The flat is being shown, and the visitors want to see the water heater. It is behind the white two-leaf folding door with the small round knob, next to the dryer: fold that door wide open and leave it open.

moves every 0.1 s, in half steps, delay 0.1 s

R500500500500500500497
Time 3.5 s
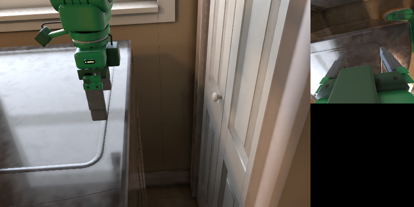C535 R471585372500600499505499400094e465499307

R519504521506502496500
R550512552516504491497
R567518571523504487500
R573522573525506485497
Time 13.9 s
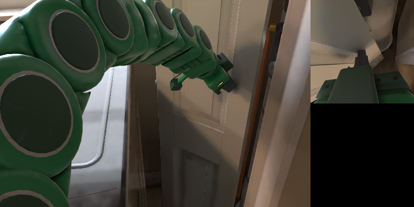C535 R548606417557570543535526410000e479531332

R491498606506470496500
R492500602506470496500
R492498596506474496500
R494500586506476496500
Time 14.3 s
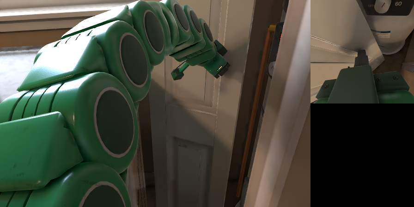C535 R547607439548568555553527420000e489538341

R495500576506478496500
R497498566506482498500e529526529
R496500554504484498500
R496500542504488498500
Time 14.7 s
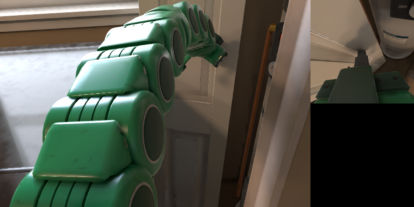C535 R546607455541566563564528429000e496546349

R497498532504490498500
R497502522
R500500510502496498500
hold
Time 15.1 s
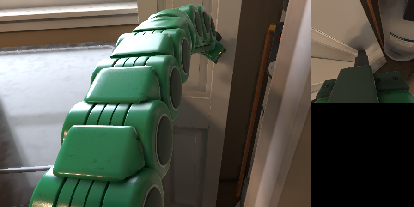C535 R545607462538565566569529433000e499550353

R502498500500500500500
R500498500
hold
hold
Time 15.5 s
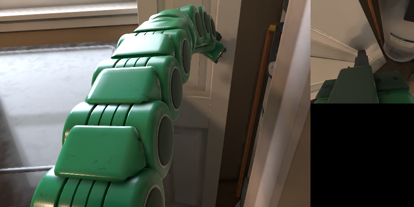C535 R545607462538564567569529433000e499551353

hold
R491490470500500500510
R481480439500500500531
R473474427
R469472425498500500540
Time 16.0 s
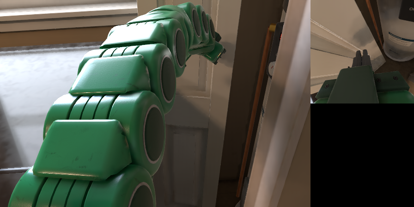C535 R543604455538564567569529434013e496544348

R467472423498500502529
R465470420498500502539
R465470424
R467478431496500500524
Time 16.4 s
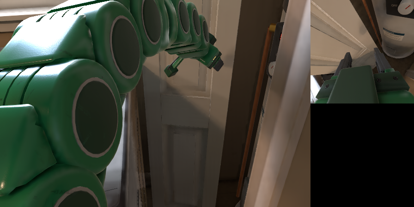C535 R536598438537563568569530434070e487529335

R473478441
R478482455
R487490473498502502500
hold
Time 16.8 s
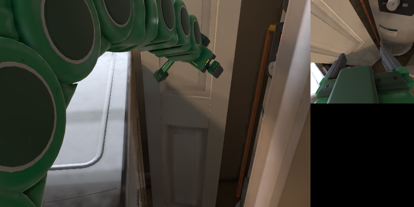C535 R530593425537564568570529434094e480520324

hold
hold
hold
R498500500
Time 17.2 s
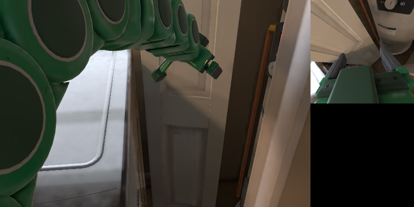C535 R530593424538564567569529433094e479520323

hold
R500500500
hold
hold
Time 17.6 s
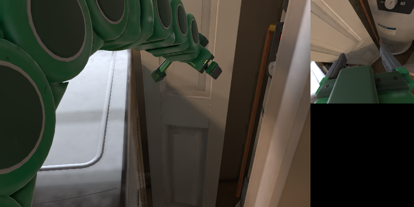C535 R529593424538564567569529433094e479520324

hold
hold
hold
hold
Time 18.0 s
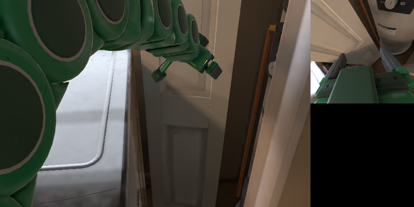C535 R529593424538564567569529433094e479520324

hold
hold
hold
hold
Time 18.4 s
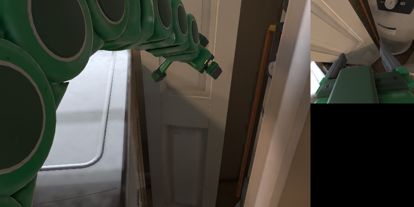C535 R529593424538564567569529433094e479520324

done
